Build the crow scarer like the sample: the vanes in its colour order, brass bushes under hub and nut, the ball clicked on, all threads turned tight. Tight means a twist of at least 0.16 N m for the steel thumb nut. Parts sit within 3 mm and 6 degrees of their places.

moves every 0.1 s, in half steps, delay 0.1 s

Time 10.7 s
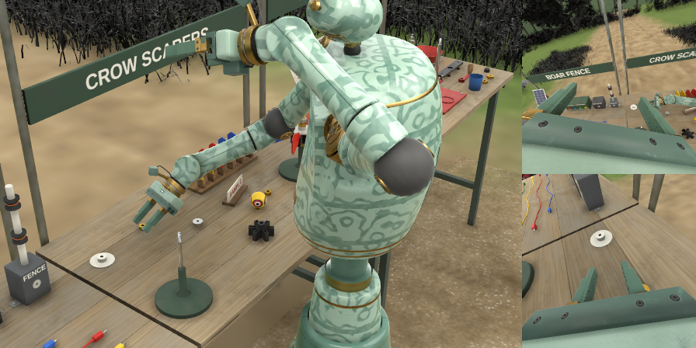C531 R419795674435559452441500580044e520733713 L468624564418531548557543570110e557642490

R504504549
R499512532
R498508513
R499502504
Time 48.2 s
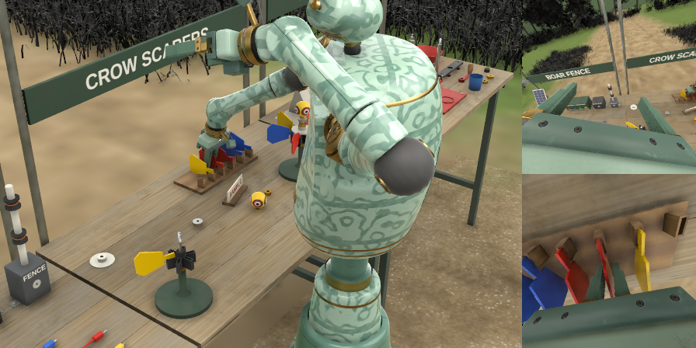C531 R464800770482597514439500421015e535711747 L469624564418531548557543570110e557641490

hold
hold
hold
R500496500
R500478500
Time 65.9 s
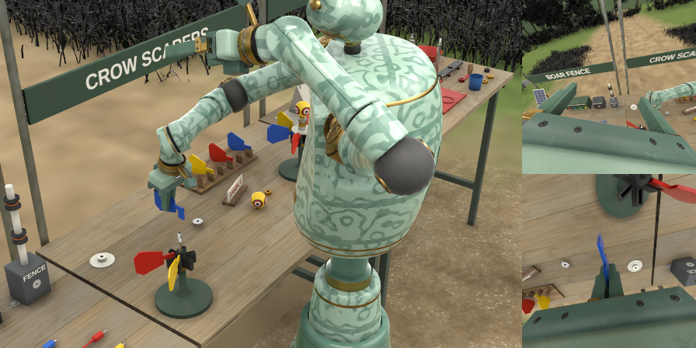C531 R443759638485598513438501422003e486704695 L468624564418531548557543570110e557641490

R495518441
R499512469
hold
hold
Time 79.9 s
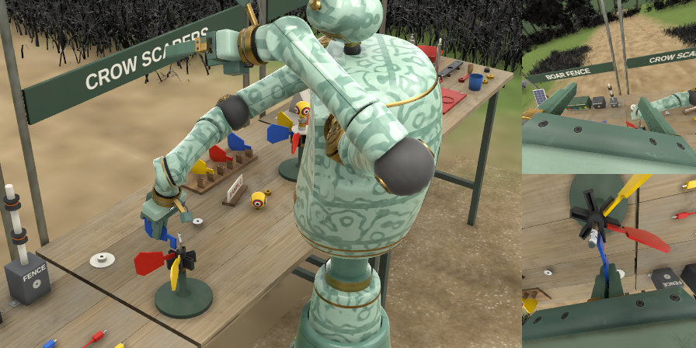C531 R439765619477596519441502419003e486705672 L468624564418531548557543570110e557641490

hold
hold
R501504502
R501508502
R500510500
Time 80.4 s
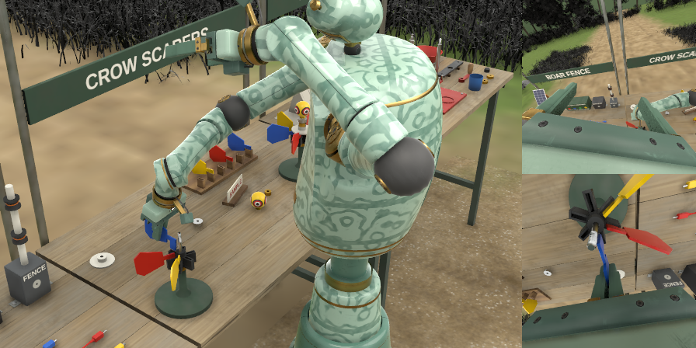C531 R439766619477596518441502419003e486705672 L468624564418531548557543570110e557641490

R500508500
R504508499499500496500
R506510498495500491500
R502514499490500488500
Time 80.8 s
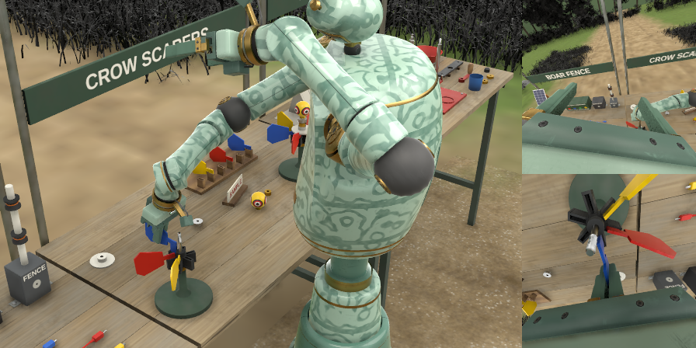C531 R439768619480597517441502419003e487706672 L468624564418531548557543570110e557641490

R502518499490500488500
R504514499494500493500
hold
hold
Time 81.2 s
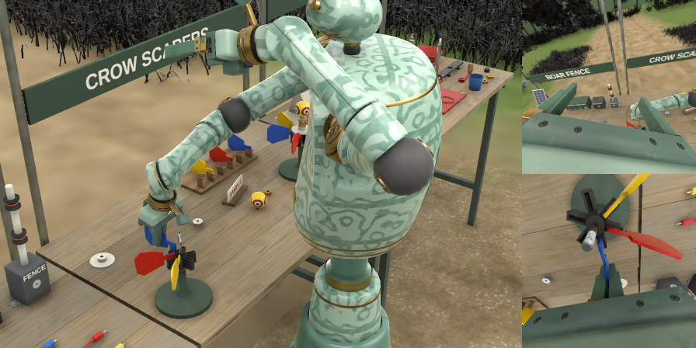C531 R439771620485598513441502419003e487707672 L468624564418531548557543570110e557641490

hold
R503512497499500496500
R502522499
R502520499497500497500
R501512498498498499510
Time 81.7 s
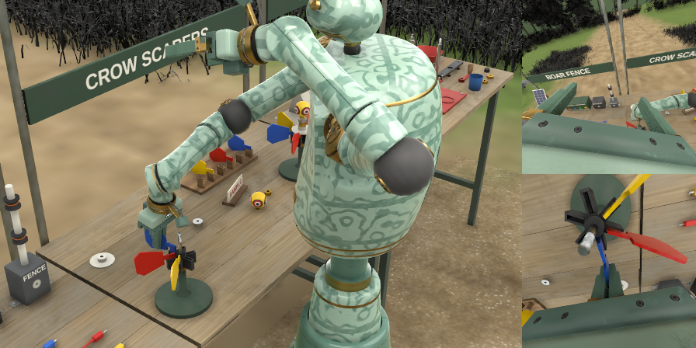C531 R439773620487598513441503419003e488708671 L468624564418531548557543570110e557641490

R497504490500486500500
R493498483500472500500
R491496482500466500500
R492498479500464500500
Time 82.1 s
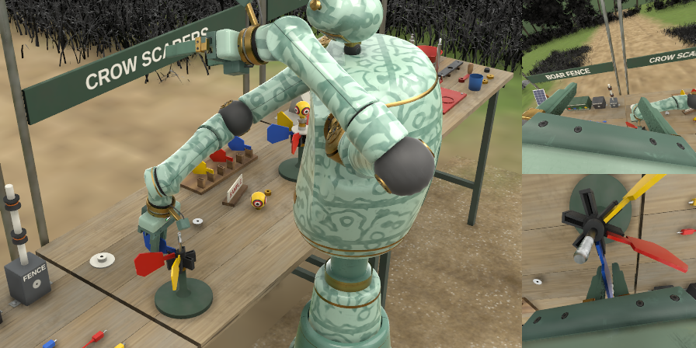C531 R438775618486598511450502413013e488708669 L469624564418531548557543570110e557641490

R492500481500464500500
R494498481498466501500
R496498478498466501500
R496498478501466502500
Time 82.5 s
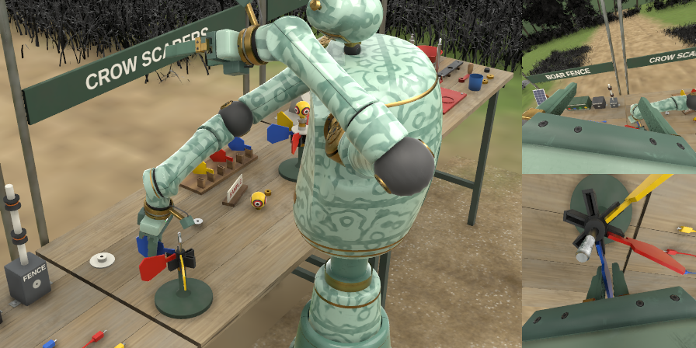C531 R436774613484599505479502402013e488707666 L468624564418531548557543570110e557641490

R498500478501466502500
R500500479500466500500
R502498479500464500500
R503498480500464500500
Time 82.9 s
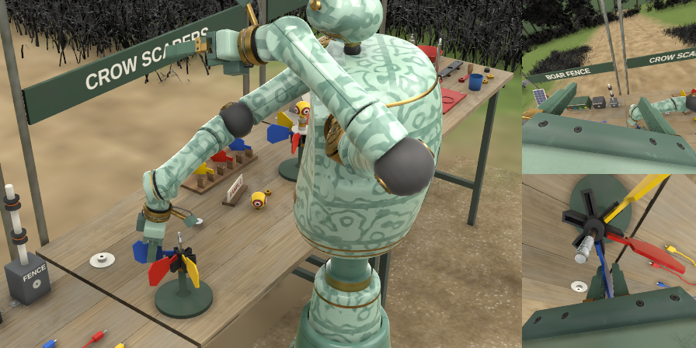C531 R436775608483598502502502400013e489706664 L468624564418531548557543570110e557641490

R505500480500466500500
R506500479500466500500
R508498479498464501500
R509498481498468501500
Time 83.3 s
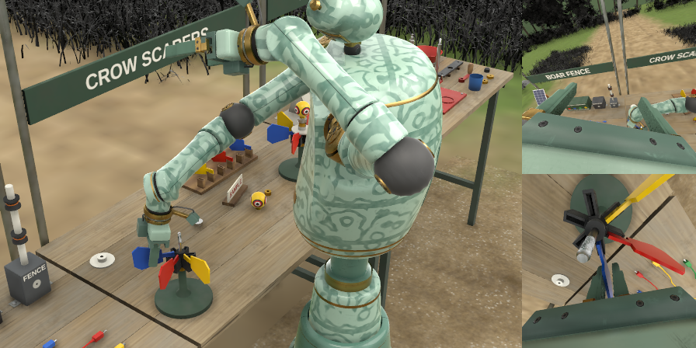C531 R437775604483598497529503404013e489706662 L468624564418531548557543570110e557641490

R505500490500482500500
hold
hold
R500498500500500500500
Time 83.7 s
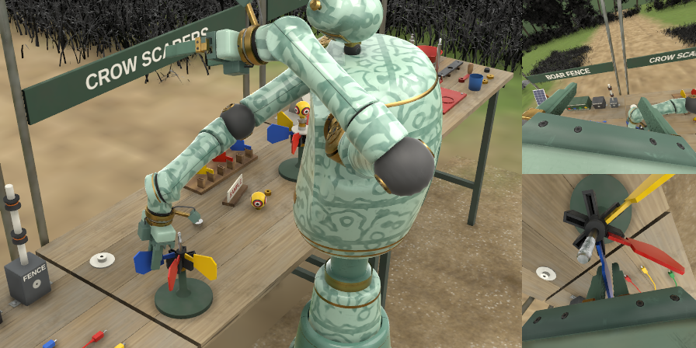C531 R438775601483598494543502410013e490706661 L468624564418531548557543570110e557641490

hold
R501494502500500500517
R505472503e489488518
R510446505
R515430514500502500500
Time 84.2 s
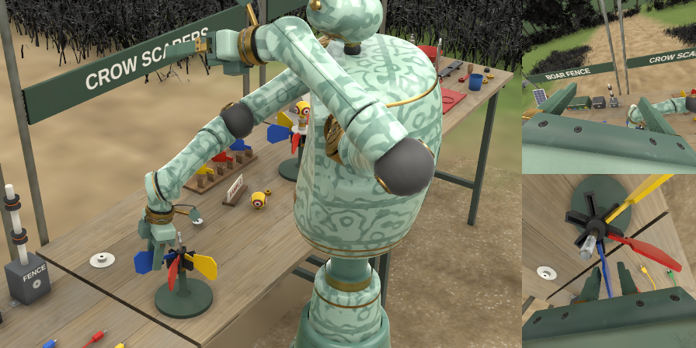C531 R438770601483598494543502410030e487704665 L468624564418531548557543570110e557641490

R515426531500506500500
R518438561500512500500
R518460591500518500500
R517476608500522500500
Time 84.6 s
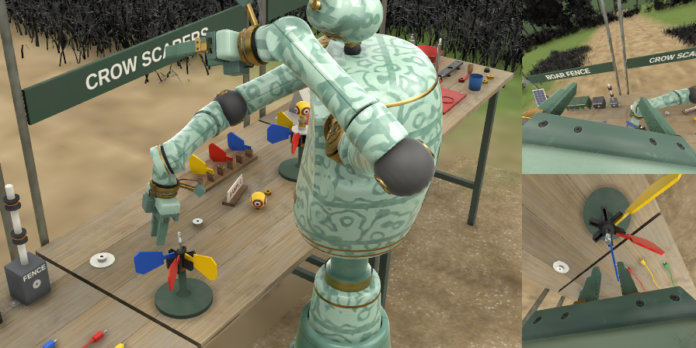C531 R442756611482598495537502407030e484702682 L468624563418531548557543570110e557642490

R516486610500522500500
R516492610499522498500
R516494610501522498500
R516498612502522499500
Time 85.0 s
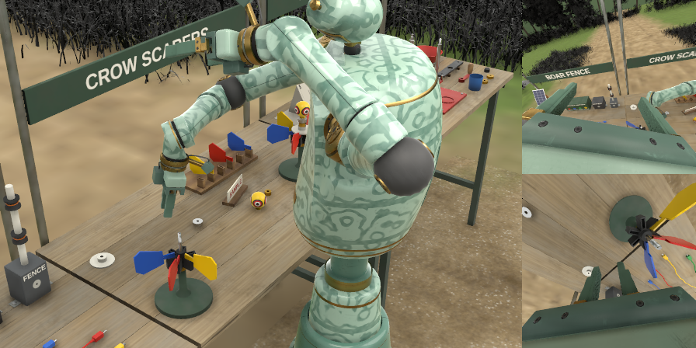C531 R445753632481598497524502403030e486702699 L468624564418531548557543570110e557642490

R514500613500522500500
R515502614500522500500
R514502613500522500500
R516504610500522500500
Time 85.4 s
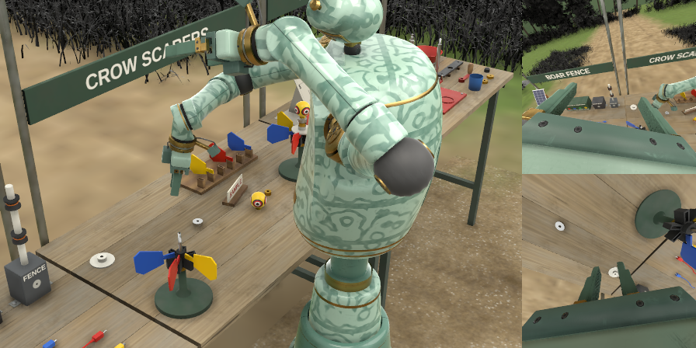C531 R448753656480598500508502400030e493700720 L468624564418531548557543570110e557642490

R515506608502520499500
R513506609502520499500
R513508609500522500500
R514512611500522500500
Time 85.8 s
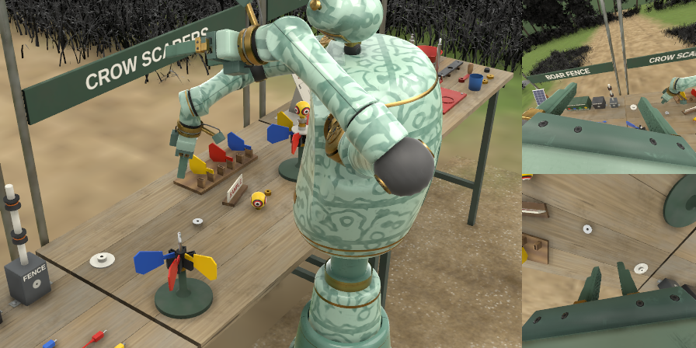C531 R451754680480598503492502400030e505697737 L469624564418531548557543570110e557642490

R513512609501520502500
R513514609501520502500
R514516606500522500500
R513518607500522500500
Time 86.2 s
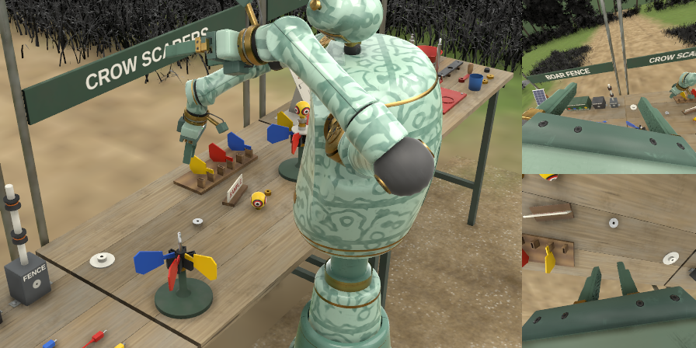C531 R454757705480598506476501403030e519694749 L469624564418531548557543570110e557642490

R513522607501522502500
R514526604501520502500
R513530607501520502500
R511536601501520502500
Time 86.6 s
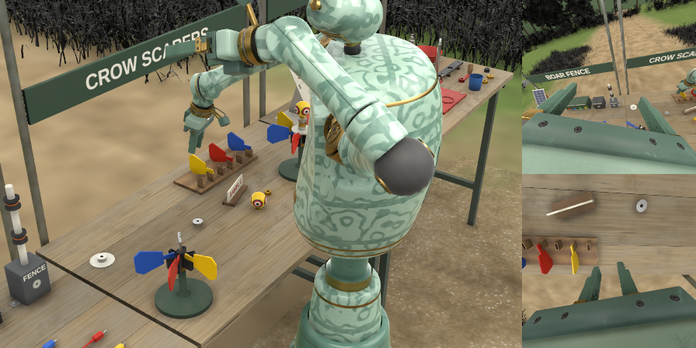C531 R457762729481598509460501408030e530690755 L469624564418531548557543570110e557641490

R510544599500522500500
R509556589500522500500
R508566577501520502500
R506564555501518502500
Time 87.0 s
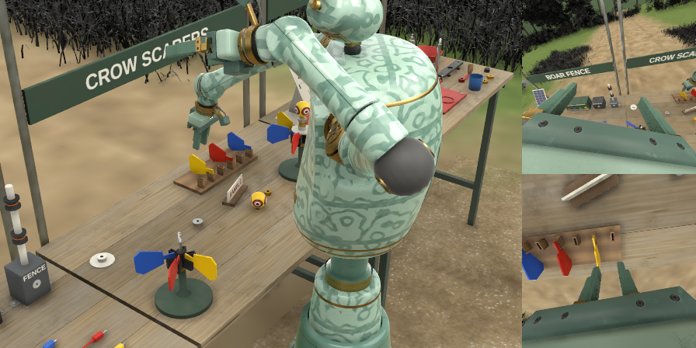C531 R459772750482598512446500416030e534690756 L469624564418531548557543570110e557641490

R503552532501514502500
R501530512
hold
hold
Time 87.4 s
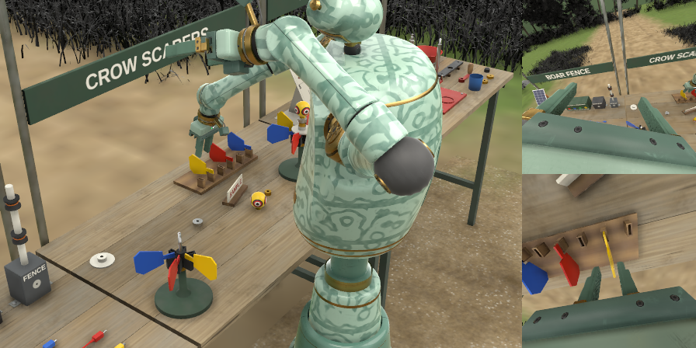C531 R460784759482597514438500422030e533695754 L468624564418531548557543570110e557641490

hold
R496518501
R491540505
R489550505
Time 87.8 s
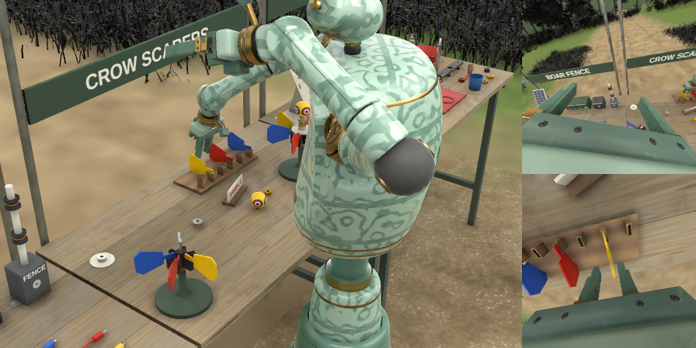C531 R459786759482597514438500422030e531698753 L469624564418531548557543570110e557641490

R488550503500498500500
R490544503
R493540504500500500485
R497526503
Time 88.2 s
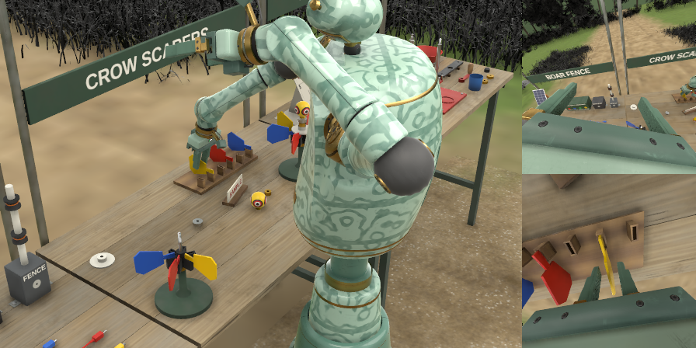C531 R457796760483598513439500421030e528703749 L468624564418531548557543570110e557641490

R498512501
R500504500
hold
hold
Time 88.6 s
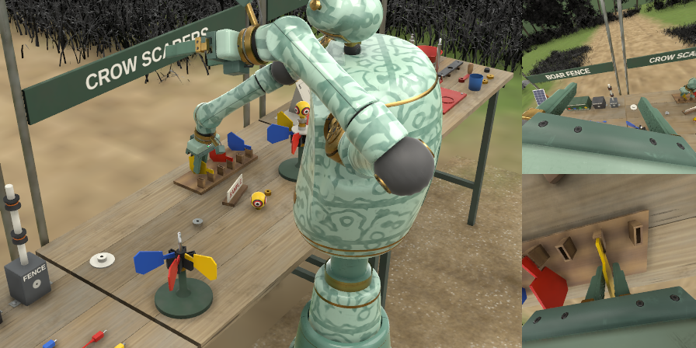C531 R456800760483598513438500421015e526706747 L468624564418531548557543570110e557641490

R500500500500500500485
hold
hold
R500498500
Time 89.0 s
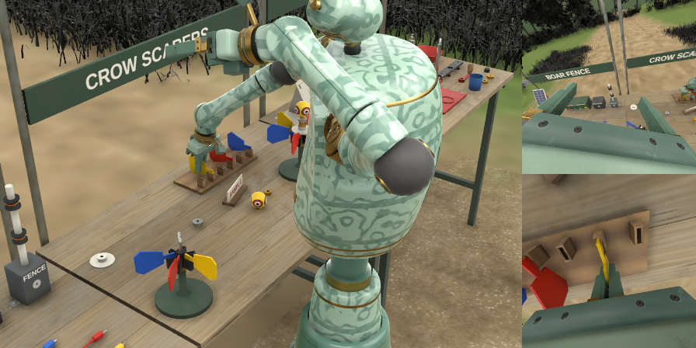C531 R456800760483598514438500421003e526706747 L469624564418531548557543570110e557641490

R500494500
R500476500
R499458498
R499446488e511464522
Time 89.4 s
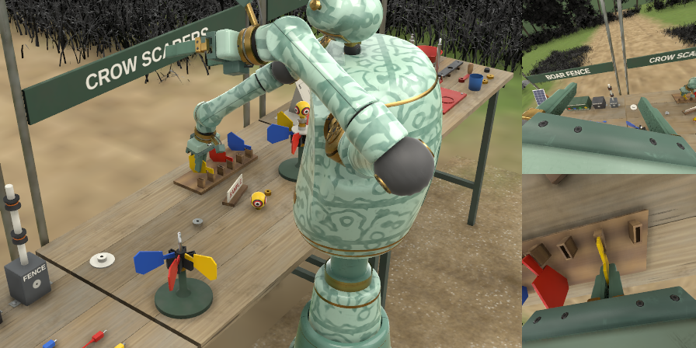C531 R456798760482597514438500421003e527704748 L468624564418531548557543570110e557641490

R496442472
R492442446500500500500
R489446420
R487454406
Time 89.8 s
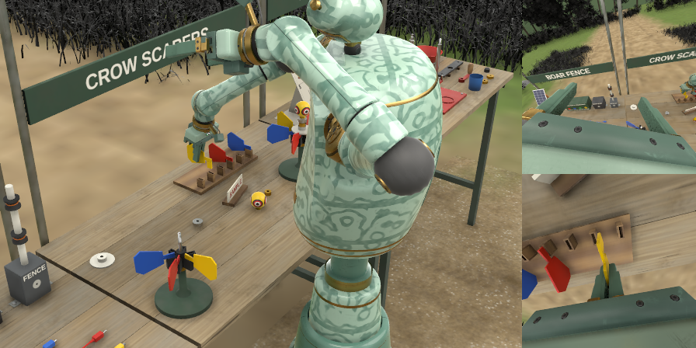C531 R455784751482597514438500421003e529697752 L469624564418531548557543570110e557641490

R485462400500500500500
R485468398501500502500
R487472398
R486472396
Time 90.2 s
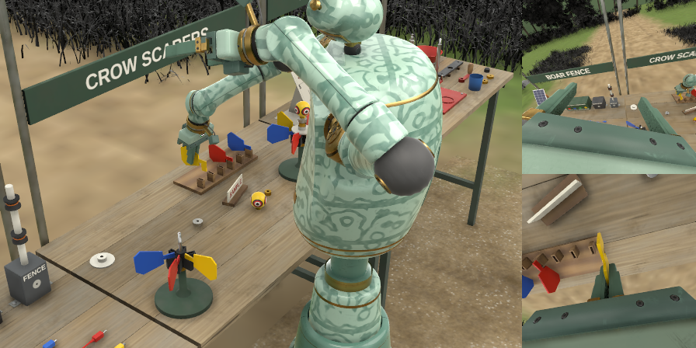C531 R452776729481597514438500421003e523698749 L468624564418531548557543570110e557641490

R487474398502500499500
R487478398
R486478396e448512459
R486478396e445508454
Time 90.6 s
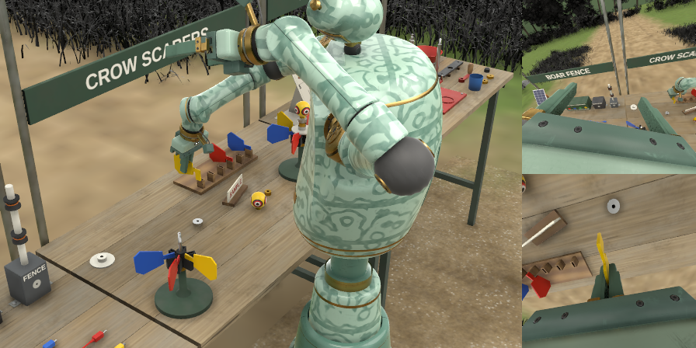C531 R449771706481597516438500421003e513702741 L468624564418531548557543570110e557641490

R487480393
R486482396501500502500
R487482393
R488482395
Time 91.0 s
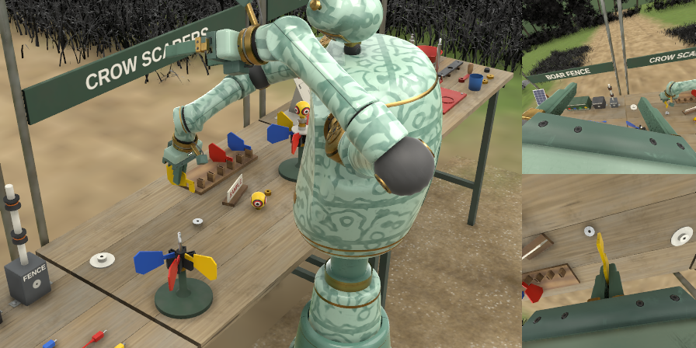C531 R446767686481597516438500421003e503703732 L468624564418531548557543570110e557641490

R488484395
R488484395501500502500
R489486393
R490488395
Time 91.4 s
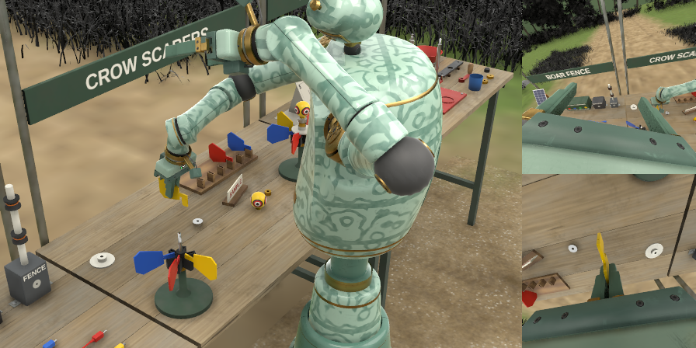C531 R443763662480597516438500422003e492704714 L468624564418531548557543570110e557641490

R492490394
R494496393
R497502397501500502500
R501506416
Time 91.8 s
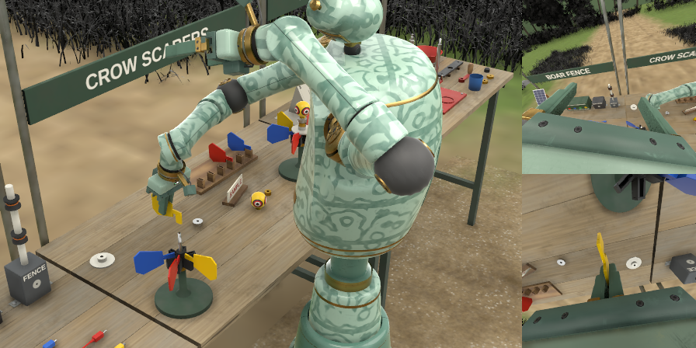C531 R441762638480597517438501422003e486704693 L468624564418531548557543570110e557641490

R503508441
R504506470
hold
hold
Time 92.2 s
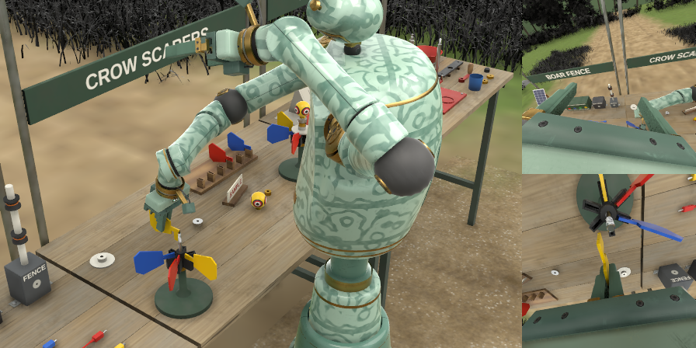C531 R441763624479596517438500422003e485704680 L468624564418531548557543570110e557641490

hold
R495500491503500503500
R492500481506500507500
R492498481507500508500
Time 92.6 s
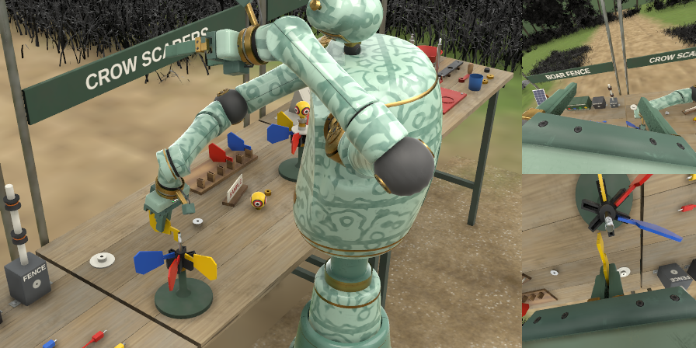C531 R441763624478596518438500422003e485704679 L468624564418531548557543570110e557641490

R494500485507500508500
R496506493504500507500
R499512498504500505500
hold
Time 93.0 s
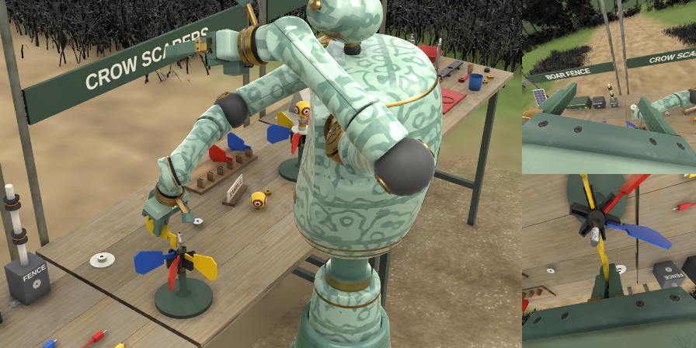C531 R439764620473594522438500422003e486704673 L468624564418531548557543570110e557641490

hold
hold
R500506500499502498500
R499510502
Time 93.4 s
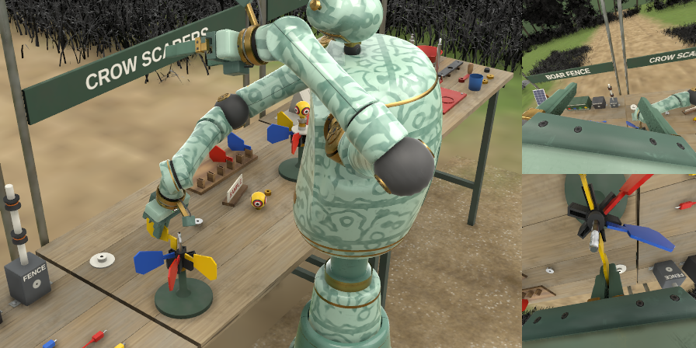C531 R440765620472593523438501422003e486704673 L468624564418531548557543570110e557641490

R498510501499502498500
R500508500
R503508497497500497500
R506512498494500493500
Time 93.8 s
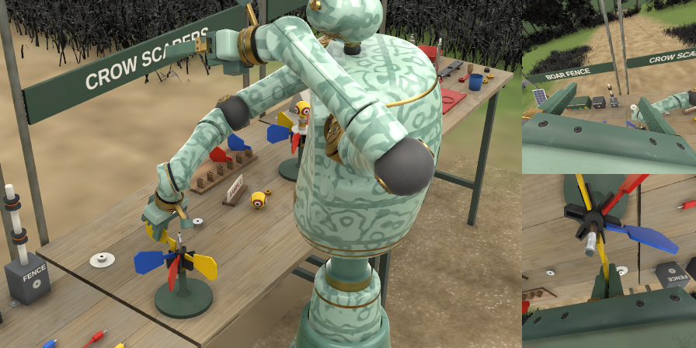C531 R439767621474594523436501423003e486705672 L468624564418531548557543570110e557641490

R502516499491500490500
R500518500490500488500
R502512499
R502502499498500499500
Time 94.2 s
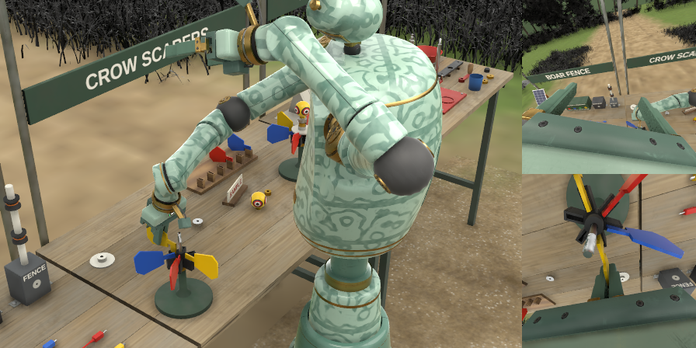C531 R439770621480596518437501423003e487706672 L468624564418531548557543570110e557641490

hold
hold
R502510499499500498500
R502520499499500496500
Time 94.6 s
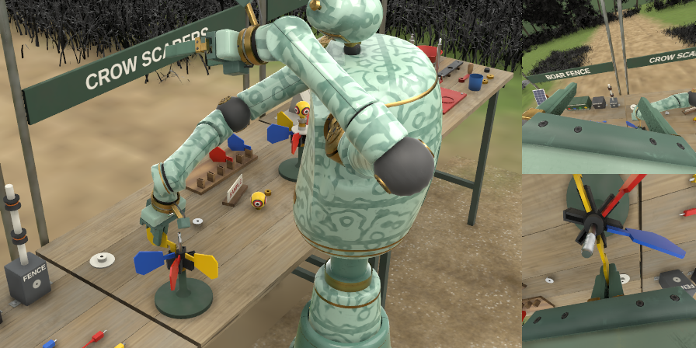C531 R439771621481597517437501423003e487707672 L468624564418531548557543570110e557641490

R502520499
R501512498498496499510
R497504490498484499500
R491498484500470500500
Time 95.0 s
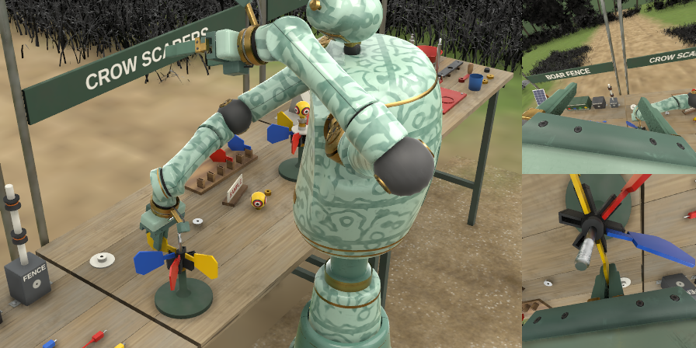C531 R439775620482597515439501421013e488708671 L468624564418531548557543570110e557641490

R488496481501464502500
R488498481500462500500
R490498480500462500500
R491498478500464500500
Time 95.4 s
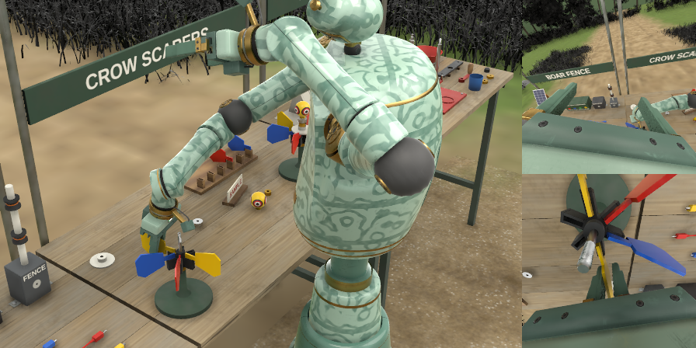C531 R437775616479597511459502409013e488707670 L469624564418531548557543570110e557641490

R495498476500464500500
R496500478498464501500
R498500478498462501500
R500500477500462500500
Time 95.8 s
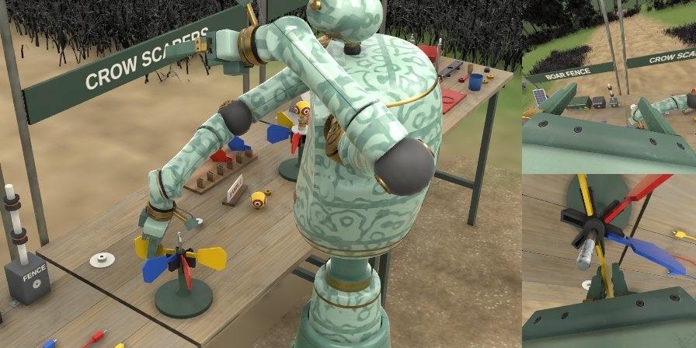C531 R436774611477597505486501401013e488707668 L469624564418531548557543570110e557641490

R501498477501464502500
R503498476501464502500
R505500476500464500500e498492494
R506500477499464498500
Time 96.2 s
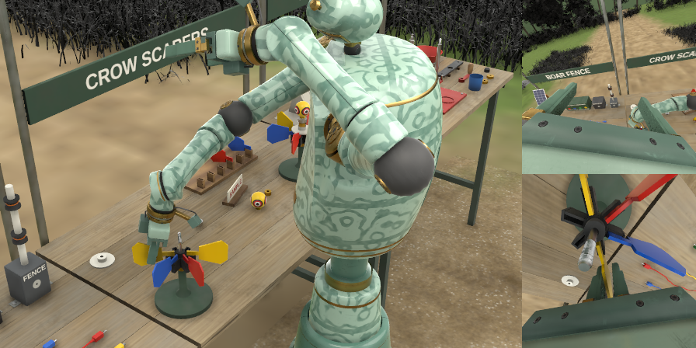C531 R436775605476597497518502402013e488706666 L468624564418531548557543570110e557641490

R506498479500464500500
R508498479498466501500
R507500488498478501500
R503500497
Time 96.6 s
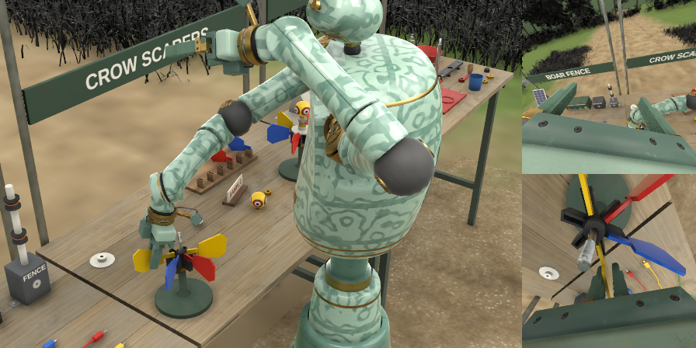C531 R437774601478597491541501409013e488706665 L468624564418531548557543570110e557641490

hold
hold
R505474503500500500517
R512446507
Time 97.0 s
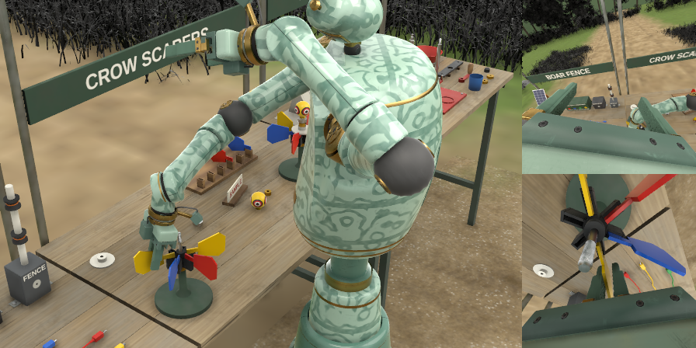C531 R438774601478597490544501410013e488706665 L468624564418531548557543570110e557641490

R517428514500502500500
R520424525500506500500
R522434552502512499500
R523450579501516498500
